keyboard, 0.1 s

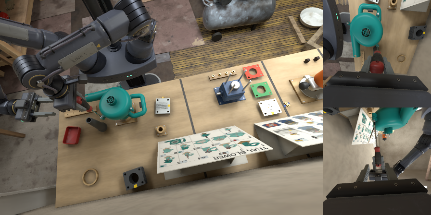R -489 552 222, 100 7 0, -1 1 100, 45. L -363 546 226, 0 100 -1, 17 0 -98, 31. Base. Camera 888, -10 93 34, 99 10 0

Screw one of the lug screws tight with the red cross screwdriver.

L> e12 x31
